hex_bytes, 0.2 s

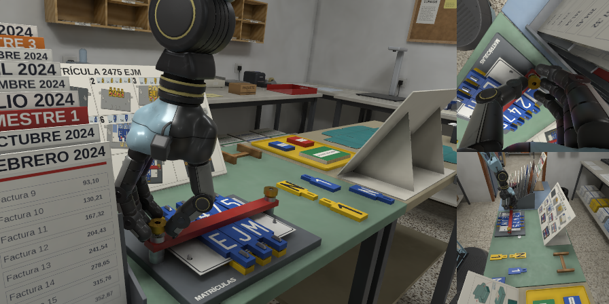R -77 251 470, -12 99 1, -99 -12 9, 21, tips 0 -21 175, 30 13 176, 0 23 178, -30 13 176. Base. Camera 335, 3 29 96, 100 -9 0

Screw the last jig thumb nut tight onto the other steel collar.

8037FF7F380B790B81F378007738338008008008008818338007ED7FE800800800
